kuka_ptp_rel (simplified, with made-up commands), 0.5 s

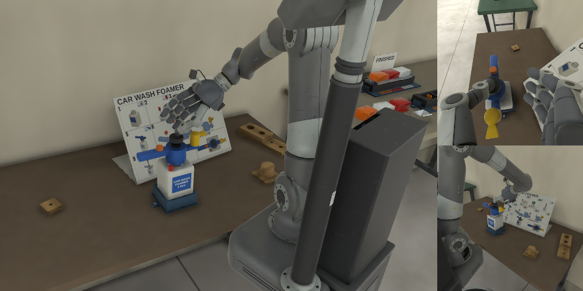R joints 24 7 -3 119 31 85 -52, 525 4 260, 30 72 -63, 90 -43 -6, 65, tips 0 -45 176, 30 43 178, 0 43 178, -30 43 178. Torso joints 629. Base. Camera -362 815 911, 56 -64 -52, -73 -69 6

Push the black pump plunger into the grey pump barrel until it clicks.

PTP_REL {A1 3.17, A2 -13.53, A3 -3.69, A4 5.10, A5 -11.03, A6 13.41, A7 -0.75}
GRIP(100.7)
SET_thumb({thumb_x 0.0, thumb_y -9.3, thumb_z -1.4})
SET_index({index_x 0.0, index_y 10.1, index_z 0.0})
SET_middle({middle_x 0.0, middle_y 9.4, middle_z 0.0})
SET_ring({ring_x 0.0, ring_y 10.2, ring_z 0.0})
SET_torso({t1 0.8})
